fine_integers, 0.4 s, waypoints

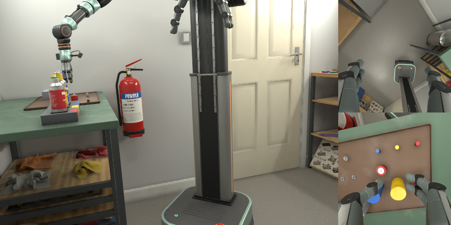R 284 -614 980, -4 0 -100, 79 62 -3, 48, tips 0 -33 145, 12 32 147, -12 32 146. L 596 232 1135, 0 0 -100, 0 -100 0, 126, tips 0 75 145, 12 -74 147, -12 -74 147. Base. Camera 1282 506 1058, -86 -48 -20, -47 88 -6
28373,-61362,98009,-13641,-27939,246,4763,0,-3300,14537,1152,3154,14689,-1152,3192,14624,59596,23230,113471,-31409,8,35,12610,0,7513,14545,1151,-7407,14654,-1151,-7407,14654,0,0,0

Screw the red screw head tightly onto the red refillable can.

24068,-64550,93672,-12087,-29030,118,4772,0,-3309,14533,1152,3164,14685,-1151,3157,14605,59567,23218,113497,-31403,7,29,12610,0,7516,14543,1152,-7410,14652,-1151,-7410,14652,1,-14,-5
